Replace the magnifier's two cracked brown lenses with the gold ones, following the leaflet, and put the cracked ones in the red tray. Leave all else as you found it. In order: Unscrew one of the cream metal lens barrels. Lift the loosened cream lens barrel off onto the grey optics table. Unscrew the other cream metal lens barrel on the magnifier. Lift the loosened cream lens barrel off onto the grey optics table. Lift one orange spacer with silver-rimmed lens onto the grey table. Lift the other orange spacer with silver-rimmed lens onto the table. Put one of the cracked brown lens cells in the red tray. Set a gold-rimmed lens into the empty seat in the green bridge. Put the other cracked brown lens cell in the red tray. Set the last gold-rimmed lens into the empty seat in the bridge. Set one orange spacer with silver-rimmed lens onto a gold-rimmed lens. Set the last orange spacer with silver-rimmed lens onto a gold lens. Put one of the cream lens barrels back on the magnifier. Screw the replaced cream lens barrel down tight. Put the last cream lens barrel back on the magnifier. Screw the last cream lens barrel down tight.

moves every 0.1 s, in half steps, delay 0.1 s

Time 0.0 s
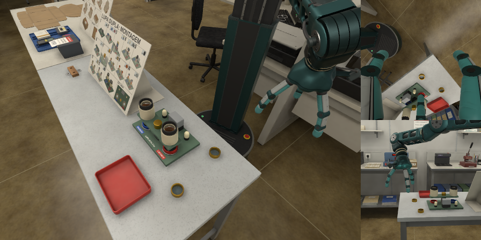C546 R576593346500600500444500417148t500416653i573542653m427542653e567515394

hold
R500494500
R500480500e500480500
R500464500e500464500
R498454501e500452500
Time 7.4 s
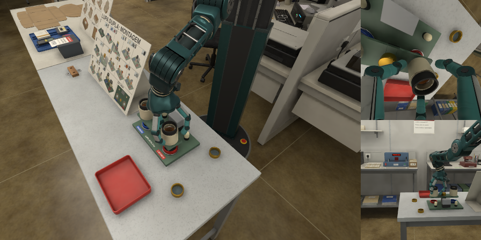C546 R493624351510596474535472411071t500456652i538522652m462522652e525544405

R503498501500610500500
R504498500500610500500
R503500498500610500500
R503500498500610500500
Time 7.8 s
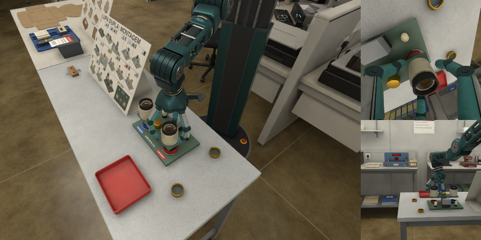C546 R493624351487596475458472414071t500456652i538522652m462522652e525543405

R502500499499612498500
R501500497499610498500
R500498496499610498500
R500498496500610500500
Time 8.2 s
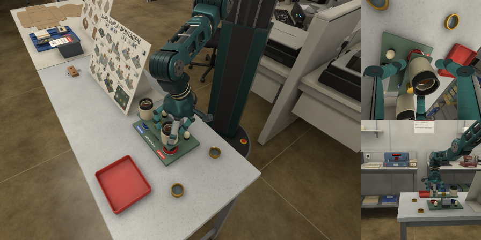C546 R493623351473596492408472473071t500456652i538522652m462522652e525543405

R499500498500610500500
R498500497499610498500t500502500i498499500m502499500
R498500497499608498500i497498500m503498500
R498500497500604500500t500507499i491495498m509495498
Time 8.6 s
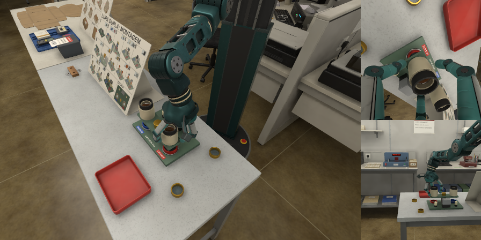C546 R493623351477596515418473550069t500457652i537521652m463521652e525544405

R497502499500592500500t500501500i499499500m501499500
R497502499498574501500t500506499i493496499m507496499
R499500498498550501500t500501501i501500501m499501501
R499500498500530500500t500503500i497498500m503498500
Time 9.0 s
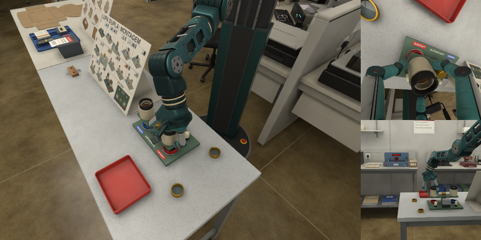C546 R493623351488596525457473586056t500462652i531518651m469518651e525545406

R500500500500514500500t500507499i491495498m509495498
Rt500514496i483490494m517490494
Rt500514496i481489493m518490493
R500500500m516491494
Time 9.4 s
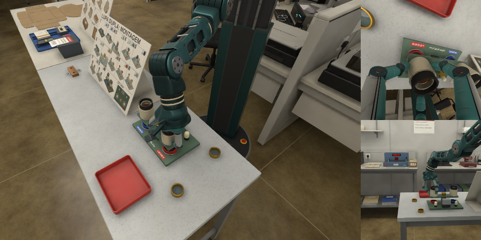C546 R493623350490596525463473589050t500466651i529517651m472516651e525545406

hold
hold
R503500501501452502500m516491494
R504500502501402502500
R505500504500384500500
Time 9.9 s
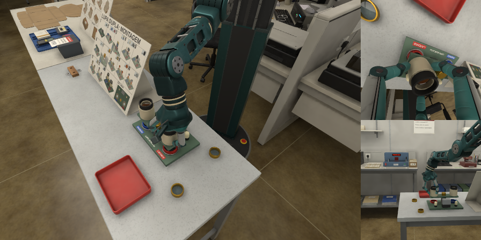C546 R493623350480596520435472570050t500466651i529517652m472516651e526545406

R503498505502382499500
R503500505502382499500
R503500505502382499500
R501498506500382500500
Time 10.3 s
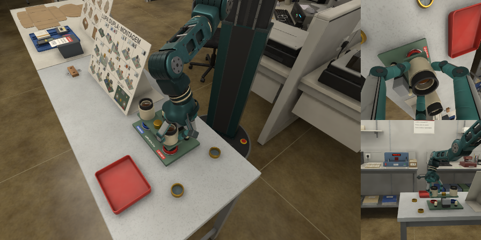C546 R493623351472596498404472494050t500466651i529517652m472516651e525544405

R500500504500382500500
R499500505501382502500
R499500505501382502500
R498500504501384502500
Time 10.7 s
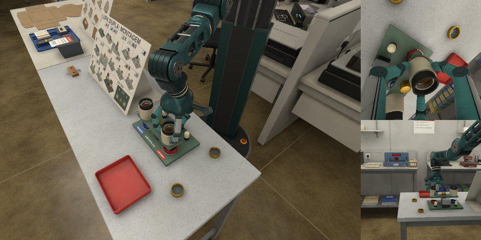C546 R493623351484596477444472422050t500466651i529517652m472516651e525543405

R497500502501384502500
R497500502501382502500
R496500500501382502500
R497500499501382502500
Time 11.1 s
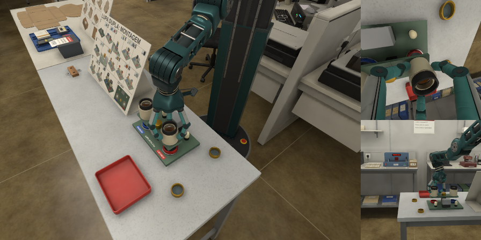C546 R493623351508596473524472407050t500466651i529517652m472516651e525543404

R497500499498382501500
R497500499498382501500
R498500497498380501500
R500500496498382501500m518491493
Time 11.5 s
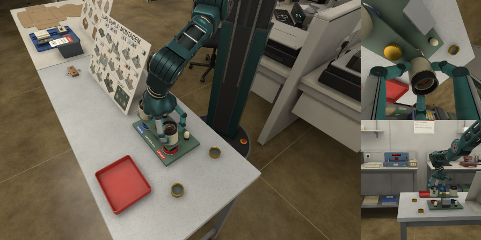C546 R493623351526596489587472460050t500466651i529517652m471516651e525544405

R500500496498382501500t500510497i484491494m516492494
R502500496498382501500t500508498i486493495m513494496
R502500496498390501500t500506498i490495497m509496497
R501500497498430501500t500502499i497498499m503498499
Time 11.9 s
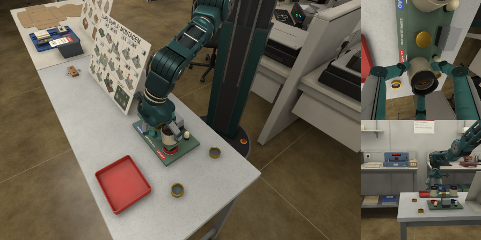C546 R493623351525596513587472540051t500465652i529517652m471517651e526545405

Rt500500499i501500500m499500500
R500500500497496499500t500499500
R498500501497508499500
R498500501497550499500i501501500m499500500
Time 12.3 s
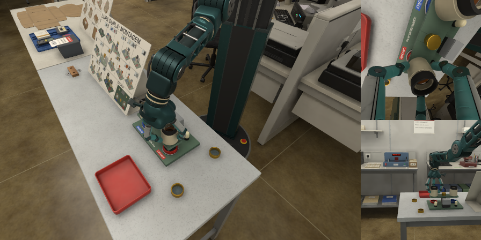C546 R493623351523596514583473548054t500463652i530517652m469518652e526546406

R499500503499594498500t500497500i503502500m497502500
R500500504500614500500t500497500
R499498503500618500500
R501498502500618500500i502501500m498501500
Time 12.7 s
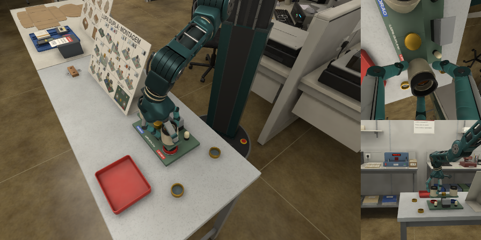C546 R493623351527596493593472476060t500461652i533519652m467519652e526545406

R502498503500618500500i502501500
R505500504500616500500i502501500
R505500501500616500500t500499501
R504500500502616499500
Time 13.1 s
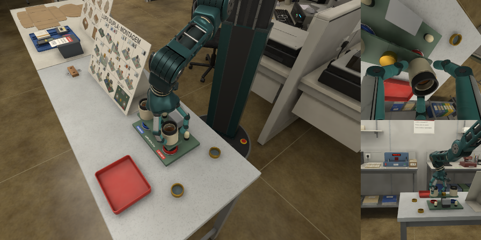C546 R493623351511596474540472413063t500460652i534520652m465520652e526545405

R504500500502618499500
R504500500500618500500
R504498500499616498500m499500501
R502498499499616498500
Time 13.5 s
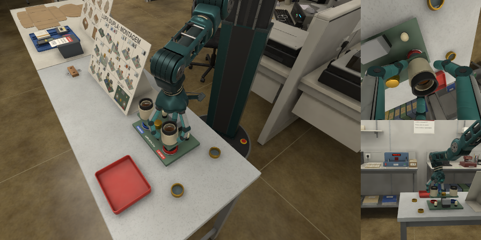C546 R494623351488596475458472414064t500459653i535520652m465520652e525544405

R502500499500618500500
R501500497500618500500
R501500497499618498500
R500500496499616498500
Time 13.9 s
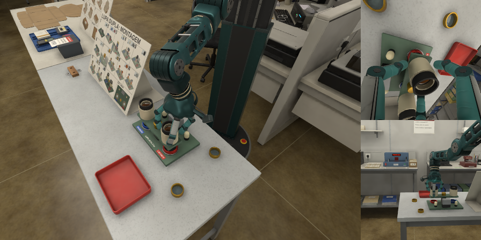C546 R493623351473596494407472478065t500459653i535520652m465520653e525544405

R500500496499616498500
R498500497500618500500
R496502498500618500500t500502500i499499501m502499500
R496500498500616500500t500504499i496498499m506497498
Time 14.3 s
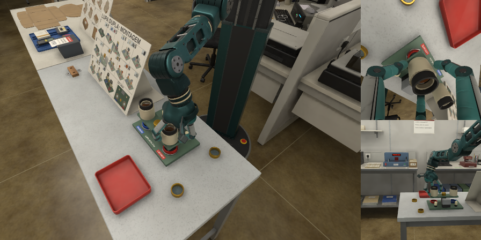C546 R493623351478596517424472558064t500460653i535520652m465520653e525544405

R496500498498608501500t500502500i499499500m502499500
R499500498497568499500t500505500i496498500m504498500
R502500499497524499500i497498501m503498501
R500500500t500504500
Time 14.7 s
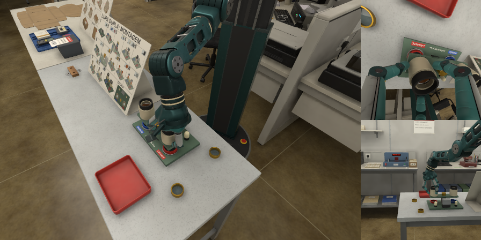C546 R493623350490596525463473589055t500464653i531518652m469518652e525545406

R500500500501500502500t500503499i497498499m504498499
Rt500509497i489494496m510494496
Rt500514495i482490493m517490493
Rt500515495i482489493m517490493
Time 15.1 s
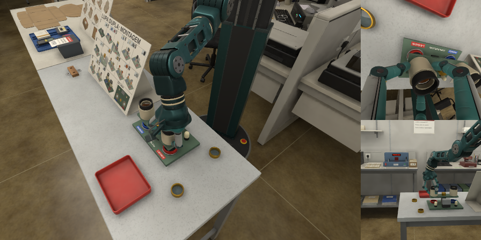C546 R493623350489596525463472589050t500466652i530517652m472516652e526545406

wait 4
R498498501
hold
hold
R501498502500450500500
R502498503500402500500
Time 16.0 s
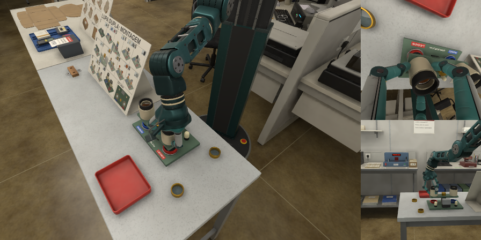C546 R493623350486596523451473583050t500466652i530517652m472516652e526546406

R502498503500384500500
R500498504501382502500
R500498504501380502500
R500498504502380499500
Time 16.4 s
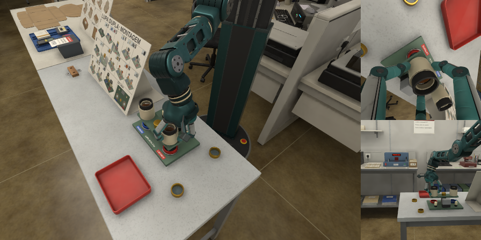C546 R493623351472596504405472515050t500466652i530517652m472516652e525545406

R499498505502382499500
R498498504500382500500
R498498504501382502500
R497498502501380502500i482489493
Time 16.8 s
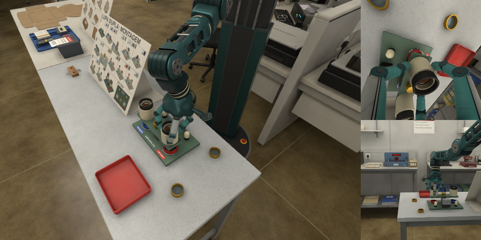C546 R493623351480596481428472437050t500466652i530517652m472516652e525544405

R497498502501382502500
R497498502501382502500
R497498499501382502500
R497498499501382502500
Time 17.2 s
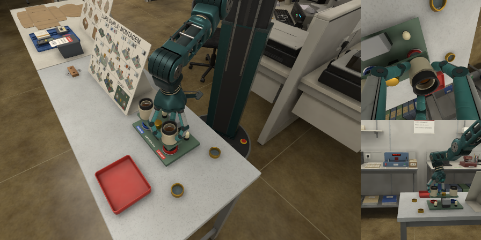C546 R493623351502596472503472404050t500466652i530517652m472516652e525543404

R497498499501382502500
R499498498498382501500
R499498498498382501500
R499498498498382501500
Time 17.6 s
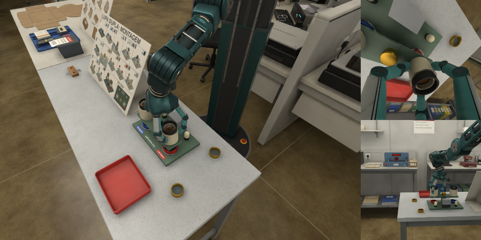C546 R492623351524596486582472451050t500466652i529517652m472516652e525544405

R501498497498382501500
R501498497498382501500t500510497i487491495m512493496
R501498497500382500500t500504499i495497499m504498499
R502498499500390500500t500499500i501500500m499500500
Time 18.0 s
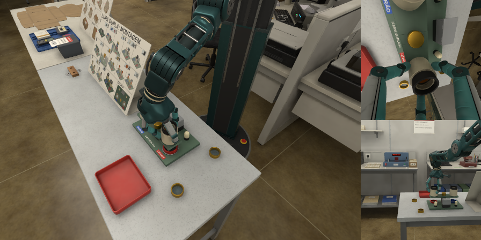C546 R492623350527596507593472522051t500466652i530517652m471516652e526544405

R502498499498430501500t500499500i501501500
Rt500499500i502501500m499501500
Rt500499500
R500502500499508498500t500498500i502501500m499501500
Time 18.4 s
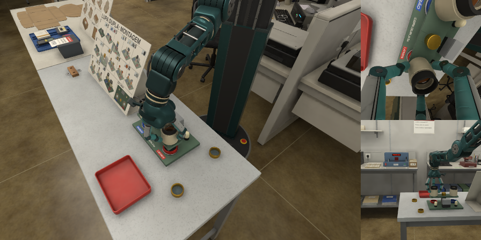C546 R492622351523596515582473550055t500464652i532518652m469518652e526546406

R499502503499550498500t500496500i503502500m496503500
R500500504499594498500t500496500i503502500m495503500
R500500504500614500500
R500500504500618500500m499501500
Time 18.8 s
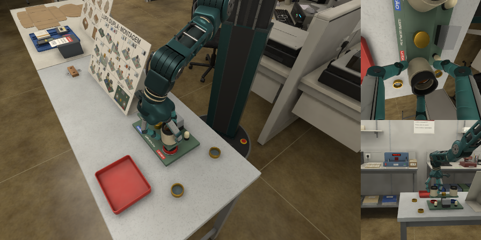C546 R492623351528596499596472497064t500460652i535520653m465520652e526545406

R502498503500618500500
R502498503500616500500
R504500502502616499500
R504500502502618499500
